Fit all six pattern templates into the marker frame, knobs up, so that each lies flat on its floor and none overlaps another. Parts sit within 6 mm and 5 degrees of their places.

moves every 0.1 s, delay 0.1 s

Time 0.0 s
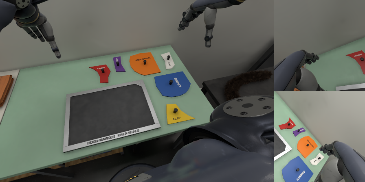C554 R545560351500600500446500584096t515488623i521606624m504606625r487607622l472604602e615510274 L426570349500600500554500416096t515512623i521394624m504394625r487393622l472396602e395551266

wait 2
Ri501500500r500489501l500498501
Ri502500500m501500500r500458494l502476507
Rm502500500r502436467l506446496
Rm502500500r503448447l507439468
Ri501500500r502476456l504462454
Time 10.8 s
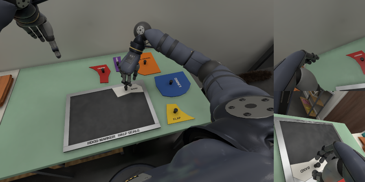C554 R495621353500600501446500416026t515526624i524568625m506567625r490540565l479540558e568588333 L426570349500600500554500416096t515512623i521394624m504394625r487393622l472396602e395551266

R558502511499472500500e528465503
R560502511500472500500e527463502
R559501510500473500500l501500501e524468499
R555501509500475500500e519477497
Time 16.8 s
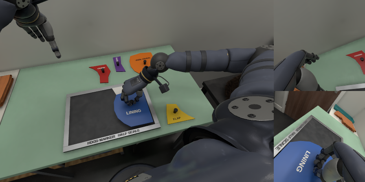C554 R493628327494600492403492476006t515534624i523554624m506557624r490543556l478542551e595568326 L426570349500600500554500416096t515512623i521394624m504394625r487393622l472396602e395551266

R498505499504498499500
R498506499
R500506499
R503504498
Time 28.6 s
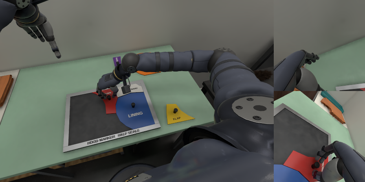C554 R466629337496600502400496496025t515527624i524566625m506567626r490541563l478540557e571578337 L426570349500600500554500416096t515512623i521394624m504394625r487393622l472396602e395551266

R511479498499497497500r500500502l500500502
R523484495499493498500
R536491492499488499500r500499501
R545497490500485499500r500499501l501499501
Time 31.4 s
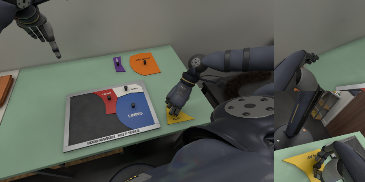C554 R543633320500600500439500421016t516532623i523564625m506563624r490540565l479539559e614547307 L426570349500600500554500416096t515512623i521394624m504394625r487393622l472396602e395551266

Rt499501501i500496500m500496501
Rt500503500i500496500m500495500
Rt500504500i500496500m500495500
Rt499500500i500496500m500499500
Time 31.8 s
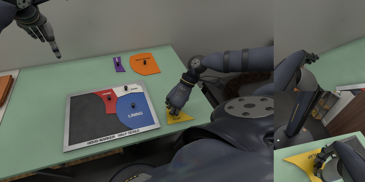C554 R543634320500600500439500421010t515533624i523559625m506558626r490540566l479539560e614548308 L426570349500600500554500416096t515512623i521394624m504394625r487393622l472396602e395551266

Ri500495500
Ri500495500
Rt500503499i500499500m500498499l500500499
Rt501508498i499499499m500496498r500500499
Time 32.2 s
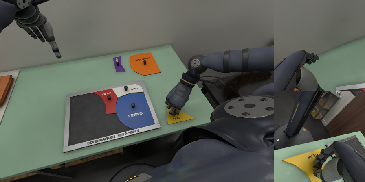C554 R543634320500600500439500421009t515532625i524555626m506558626r490540566l479539560e614547308 L426570349500600500554500416096t515512623i521394624m504394625r487393622l472396602e395551266

R500499500t502512497i499498499m500494498r500500497l501500497
R500495500t502513496i499495498m499493497
R500490500t501508498i499496498m499495498r500500497l501501497
R500483499r500500497l501500497
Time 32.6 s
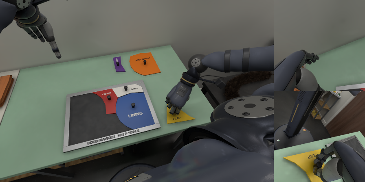C554 R543633320500600500439500421006t516535624i524556626m506557626r490540564l479539557e614547307 L426570349500600500554500416096t515512623i521394624m504394625r487393622l472396602e395551266

R500478499t500507498r500500497
R500484500r500500497l500500498e502498495
R500494500e502502497
Rt500509497m500495497r500501497l500500498
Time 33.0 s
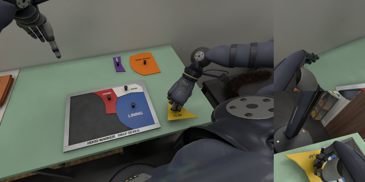C554 R543626320500600500439500421006t516535624i523556625m506557626r490540560l479539554e615544305 L426570349500600500554500416096t515512623i521394624m504394625r487393622l472396602e395551266

Rt500510497i499495498m500494497l500501498
R498499499t500511497
R487491497500499500500i499494498r499501498l500501499
R473484495500498501500l500501499
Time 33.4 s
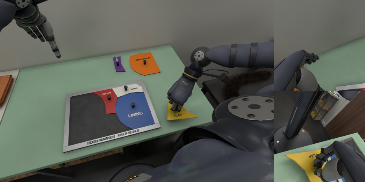C554 R542625319500600500439500421006t516535624i523556625m506557625r490541558l479540552e615545305 L426570349500600500554500416096t515512623i521394624m504394625r487393622l472396602e395551266

R459485493499498502500
R449490491499498502500r500501499l500501499
R442495489499497503500
R439498489499497503500
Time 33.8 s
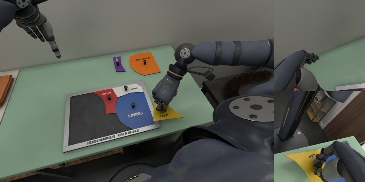C554 R523620316498600499442498419006t516535624i524555625m506557625r490542556l478542551e610552313 L426570349500600500554500416096t515512623i521394624m504394625r487393622l472396602e395551266

R439500489499497503500
R439500489499497503500e451529535
R439499488499497504500e447524531
R440499488499497504500t499510496r500501500
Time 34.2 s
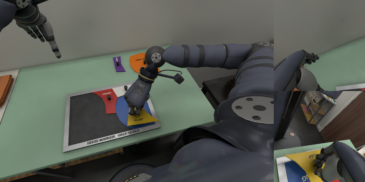C554 R497620311494600497446494416006t516535624i524555625m506557625r490542556l478542551e591567329 L426570349500600500554500416096t515512623i521394624m504394625r487393622l472396602e395551266

R444500489499497503500
R450501491500498502500
R461504493500499502500
R473509494500499502500
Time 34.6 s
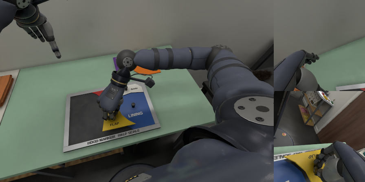C554 R474620306491599495450491414006t515535624i524555625m506557625r490543556l478542551e568576338 L426570349500600500554500416096t515512623i521394624m504394625r487393622l472396602e395551266

R487517497
R497522499t499507498i499497499m500496498
R500516500500500501500
hold
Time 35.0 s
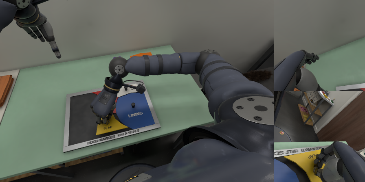C554 R469628305489599495450490414006t515535624i523555625m506557625r490543556l478542551e561581339 L426570349500600500554500416096t515512623i521394624m504394625r487393622l472396602e395551266

hold
hold
hold
R500504500498503499500
R500508499497506499500e503501499
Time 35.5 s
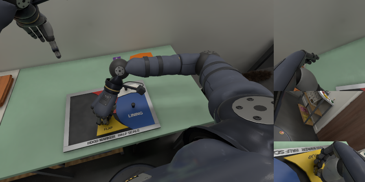C554 R468628305489599495451490414006t514535624i523555625m506557625r490543556l478542551e561582338 L426570349500600500554500416096t515512623i521394624m504394625r487393622l472396602e395551266

R500508499497505499500
R500506500
R503504500
R507501500
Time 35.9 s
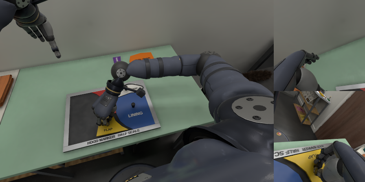C554 R468631305490599492445488417006t514535624i523555625m506557625r490543556l478542551e562582338 L426570349500600500554500416096t515512623i521394624m504394625r487393622l472396602e395551266

R510500500
R511500501
R509499500
R506499500
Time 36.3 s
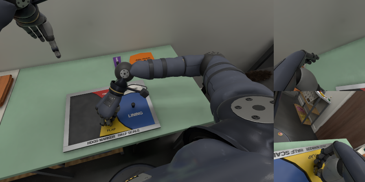C554 R471631305490599492445488417006t514535624i523555625m506557625r490543556l478542551e566582337 L426570349500600500554500416096t515512623i521394624m504394625r487393622l472396602e395551266

R503500500
R501501500
hold
R501502500t501506499
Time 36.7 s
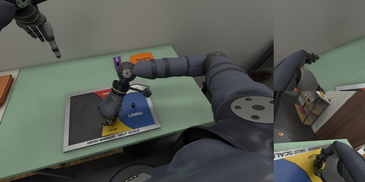C554 R474631305490599492445488417006t514535624i523555625m506558625r490543556l478542551e567581337 L426570349500600500554500416096t515512623i521394624m504394625r487393622l472396602e395551266

Rt500502500i500499500m500498500
R500501501t500499500i500501500m500501500
Rt500498500i500502500m500502500
Rt500496500i500503500m500503500
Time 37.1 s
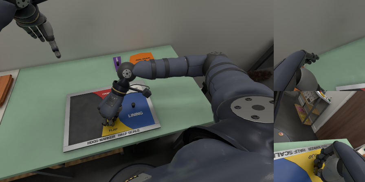C554 R473632306490599492445488417008t514535624i524556626m506559626r490543556l478542551e567581337 L426570349500600500554500416096t515512623i521394624m504394625r487393622l472396602e395551266

Rt500497500m500502500
Rt500499500
Rm500501499
R500499499501500499500t500499500i500504500m500504499
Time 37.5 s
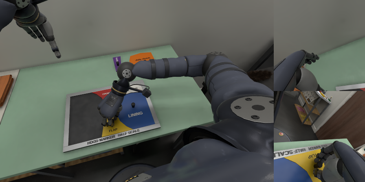C554 R473632306490599492445488417014t514531624i524559626m506562626r490543556l478542551e567581337 L426570349500600500554500416096t515512623i521394624m504394625r487393622l472396602e395551266

R499499499502500497500t501495500i500507500m500506499r500498504l500500503
R499500499504500495500i500507500m500506500r500499504l500499504
R499500499505500494500m500503500r500498507l501497506
R499499499505500494500l501498504
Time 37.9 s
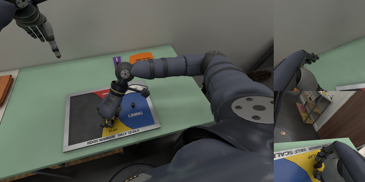C554 R473632306494600495445493417023t515528624i524565625m506567625r490541559l478541553e565581338 L426570349500600500554500416096t515512623i521394624m504394625r487393622l472396602e395551266

R499499499503500496500m500499500r500499505l500500503
Rr500500502l500500502
Rr500500502
hold
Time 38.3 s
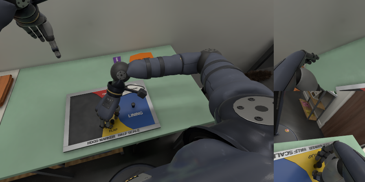C554 R473632306500600500445500417025t515527624i524567626m506567625r490540565l478539559e562580339 L426570349500600500554500416096t515512623i521394624m504394625r487393622l472396602e395551266

Rl501500501 L498500499
R500495500 L490501494
R500488500 L480503488
R500482500 L469504482
R499479502 L461505478
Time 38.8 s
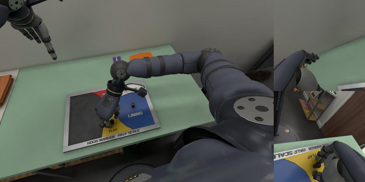C554 R473629305500600500445500417025t515527624i524567626m506567625r490540566l479539559e562579339 L421570346500600500554500416096t515512623i521394624m504394625r487393622l472396602e392552263

R499480511500505500500 L457506475
R499484523500510500500 L455506474e473506464
R499492537500515500500 L454506474e475506462
R499498547500519500500 L455506475e479505464
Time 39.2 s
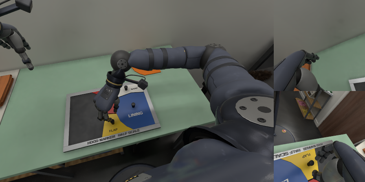C554 R473622309500600500441500420025t515527624i524567626m506567625r490540566l479539559e564575340 L406572338500600500554500416096t515512623i521394624m504394625r487393622l472396602e381556250

R499501553500521500500 L458506476e483504467
R498501556500522500500 L463505479
R498501557500522500500e504492501 L471504483
R498501557500523499500e502494501 L479504488
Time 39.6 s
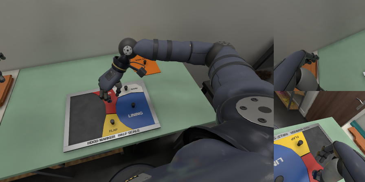C554 R472621332500600500418499443025t515527624i524567626m506567625r490540566l479539559e569573339 L386575326500600500554500416096t515512623i521394624m504394625r487393622l472396602e373558235

R498501557501523500500e500496501 L489501494
R498501556501522500500
R499501556501522500500
R498501556501523500500
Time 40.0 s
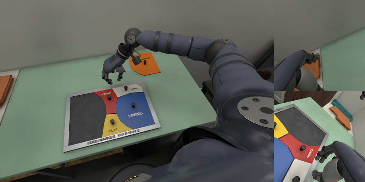C554 R471622357500600499404500473025t515527624i524567626m506567625r490540566l479539559e568571340 L380576323500600500554500416096t515512623i521394624m504394625r487393622l472396602e371559230

R497501556501523500500
R497501555501522500500
R498501551501521500500
R498500545501519500500e483495505
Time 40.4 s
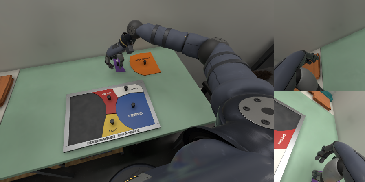C554 R470622381500600499400500506025t515527624i524567626m506567625r490540566l479539559e562571342 L380576323500600500554500416096t515512623i521394624m504394625r487393622l472396602e371559230

R498500535501514500500
R498500525501510500500
R499500513500506500500
hold
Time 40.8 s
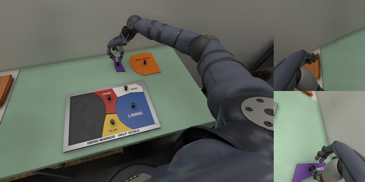C554 R470622397500600500404500528025t515527624i524567626m506567625r490540566l479539559e555570343 L380576323500600500554500416096t515512623i521394624m504394625r487393622l472396602e371558230

hold
R500511499t500502500i500497500m500497500
R500522500t501503499i500497499m500498499
R500525500t500502500i500498500m500498500
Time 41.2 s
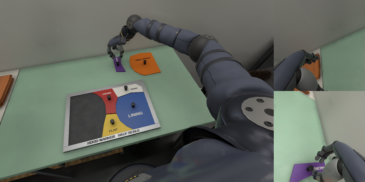C554 R470623398500600500405500530024t515527624i524566626m506567625r490540566l479539559e554570343 L380576323500600500554500416096t515512623i521394624m504394625r487393622l472396602e371559230

R500520500t500502500i500498500m500499500
R500515499t500500501m500498501
R500509499t500503500i500495500m500496500
Rt500504500i500495500m500495500
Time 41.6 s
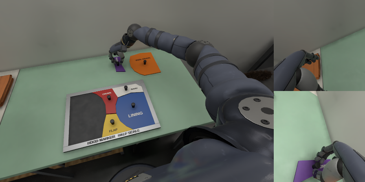C554 R470633398500600499405500530019t515530624i524563625m506564625r490540566l479539559e553575342 L380576323500600500554500416096t515512623i521394624m504394625r487393622l472396602e371558230

Rt500504500i500495500m500495500
Rt500504500i500495500m500495500
Rt500504500i500495500m500495500
Rt500499500i500494500m500499500
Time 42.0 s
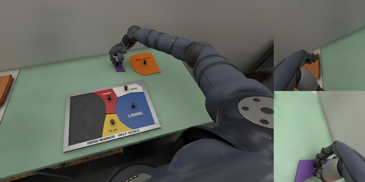C554 R470634398500600500405500530010t515533624i524558626m506559626r490540566l479539559e553575342 L380576323500600500554500416096t515512623i521394624m504394625r487393622l472396602e371559230

Rt500503499i500498499m500499499
Rt501508497i499498498m500497498r500500499l500500499
Rt501512497i499498498m500496498r500500497l500500497
R500500500t501509498
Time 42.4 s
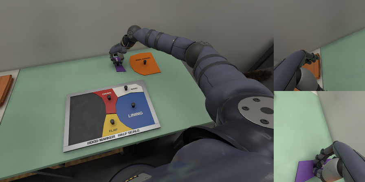C554 R470634398500600500405500530008t515533624i524555625m506557625r490540566l479539559e553575342 L380576323500600500554500416096t515512623i521394624m504394625r487393622l472396602e371559230

R500499500t500507498r500500497
R500496500i499496499r500500497l501500498
R500490500l501501498
R500482500r500500497l501501498
